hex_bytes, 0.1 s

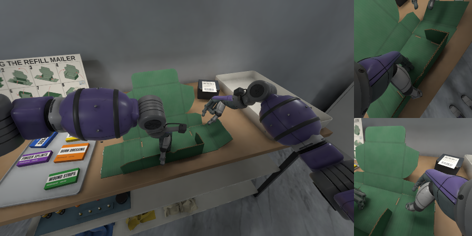R 127 396 443, -52 83 -21, -29 6 96, 25, tips 15 19 125, 15 75 125, 6 43 75, -10 40 66. L -43 443 295, -3 94 -35, -13 -35 -93, 69, tips 15 -5 124, 21 -88 126, 4 -89 125, -12 -89 121. Base. Head -4 42. Camera 475, 0 67 74, 100 0 0

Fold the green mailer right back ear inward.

7348918327D780A7CDBCA80080080080080080080080080080080080080080080080080080033C800800800800800800800800800800800800800800800800800
